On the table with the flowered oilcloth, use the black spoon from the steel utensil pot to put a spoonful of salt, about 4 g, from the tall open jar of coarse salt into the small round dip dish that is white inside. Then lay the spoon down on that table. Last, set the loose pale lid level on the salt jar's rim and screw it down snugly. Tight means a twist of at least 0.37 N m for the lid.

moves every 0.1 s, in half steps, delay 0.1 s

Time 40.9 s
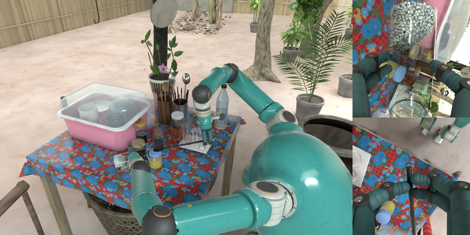C531 R529665474515599508509507401001t500489630i512507631m488508630e559610533 L450682469472546585478411541059t500538645i512461647m488462646e488637350

R436508495500500494500
R436508495500500496500
R442508495502500496500
R450506494e478500463
R458504496500500498500e486492467
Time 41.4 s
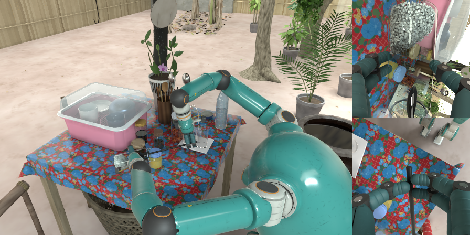C531 R512667472522597509510507401001t500489630i512507631m488508630e549615523 L450682469472546585478411541059t500538645i512461647m488462647e488637350

R466502498e489494472
R482502499
hold
R500500500
hold
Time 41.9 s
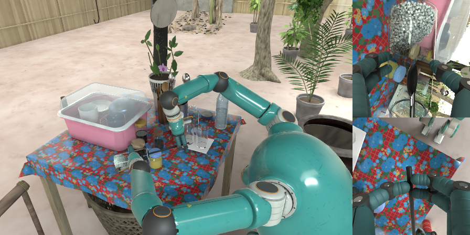C531 R505668472523597509510507401001t500489630i512507631m488508630e546614517 L450682469472546585478411541059t500538645i512461647m488462647e488637350

hold
R492506496
R484512495500502498500
R482516493
R480516493500502500500
